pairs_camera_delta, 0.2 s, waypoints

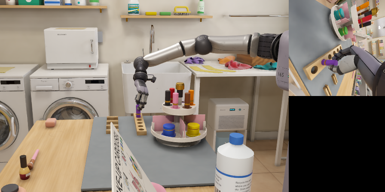R -24 46 1422, -30 94 15, 33 25 -91, 18, tips 13 23 104, 20 51 106, 5 55 105, -8 34 56. Base. Camera 486, 1 -97 -26

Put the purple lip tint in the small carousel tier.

position x=+0 y=+0 z=+0 grip=-18 thumb thumb_x=+1 thumb_y=+9 thumb_z=-2 index index_x=+0 index_y=+0 index_z=-1 middle middle_x=+0 middle_y=-4 middle_z=-1 ring ring_x=+0 ring_y=+0 ring_z=-3 | base forward=+0 left=+0 turn_left=+0.0
